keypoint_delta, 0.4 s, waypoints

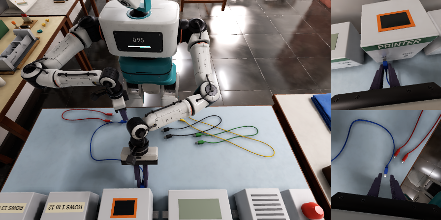R -213 705 461, 1 100 0, -33 0 94, 30. L -98 716 141, 0 87 -50, -100 0 0, 16. Base. Camera 1544, -1 82 57, 100 1 0

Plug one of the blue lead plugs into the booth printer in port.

R500500500 L500500486516500498484500498 B500500500
